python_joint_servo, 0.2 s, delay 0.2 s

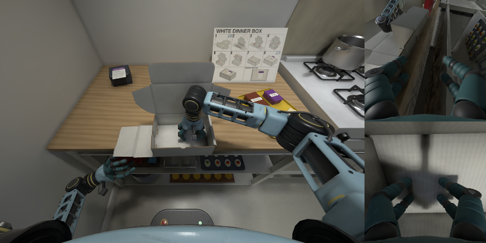R joints 68 23 -81 94 70 -92 -22, 448 -40 857, 0 0 -100, -3 100 0, 46, tips 19 -31 131, 19 31 131, -19 31 131, -19 -31 131. L joints -17 18 16 73 124 -90 -107, 351 247 783, 45 -88 14, -9 -21 -97, 64, tips 19 40 131, 19 -40 131, -19 -40 131, -19 39 131. Torso joints 679. Base. Head 0 52. Camera 124 1 1373, 62 0 -79, 0 -100 0
right.servo_j([1.195, 0.399, -1.406, 1.649, 1.226, -1.607, -0.383])
right.gripper.move(0.046)
right.move_thumb(0.019, -0.031, 0.131)
right.move_index(0.019, 0.031, 0.131)
right.move_middle(-0.019, 0.031, 0.131)
right.move_ring(-0.019, -0.031, 0.131)
left.servo_j([-0.303, 0.317, 0.286, 1.275, 2.159, -1.574, -1.872])
left.gripper.move(0.064)
left.move_thumb(0.019, 0.040, 0.131)
left.move_index(0.019, -0.040, 0.131)
left.move_middle(-0.019, -0.040, 0.131)
left.move_ring(-0.019, 0.039, 0.131)
torso.move(0.679)
base.move(0.000, 0.000, 0.000)
head.move(-0.002, 0.908)

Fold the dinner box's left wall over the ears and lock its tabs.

right.servo_j([1.182, 0.401, -1.416, 1.641, 1.214, -1.589, -0.387])
right.gripper.move(0.044)
right.move_thumb(0.019, -0.030, 0.132)
right.move_index(0.019, 0.031, 0.132)
right.move_middle(-0.019, 0.033, 0.132)
right.move_ring(-0.019, -0.032, 0.131)
left.servo_j([-0.427, 0.342, 0.323, 1.564, 2.192, -1.474, -1.683])
left.gripper.move(0.076)
left.move_thumb(0.019, 0.047, 0.131)
left.move_index(0.019, -0.047, 0.131)
left.move_middle(-0.019, -0.046, 0.131)
left.move_ring(-0.019, 0.047, 0.131)
torso.move(0.678)
